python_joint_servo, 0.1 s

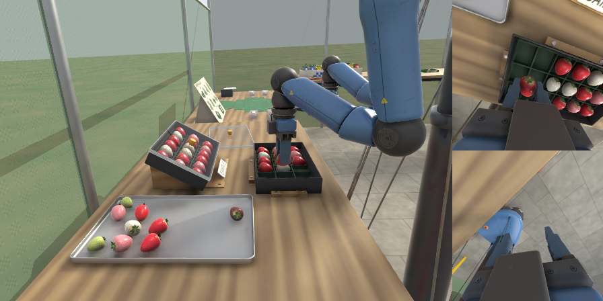R joints 36 -9 123 0 -114 -37, 308 -383 91, 0 0 -100, 1 -100 0, 71. L joints -18 -20 133 -1 -113 55, 287 152 92, 0 1 -100, 61 -79 -1, 32. Torso joints 767. Base. Camera -52 935 421, 54 -77 -34, -83 -55 -5
right.servo_j([0.630, -0.160, 2.155, -0.005, -1.998, -0.637])
right.gripper.move(0.071)
left.servo_j([-0.308, -0.353, 2.316, -0.011, -1.964, 0.963])
left.gripper.move(0.032)
torso.move(0.767)
base.move(0.000, 0.000, 0.000)

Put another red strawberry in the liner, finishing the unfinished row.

right.servo_j([0.631, -0.159, 2.154, -0.004, -1.998, -0.638])
left.servo_j([-0.553, -0.308, 2.269, 0.003, -1.963, 1.134])
left.gripper.move(0.031)
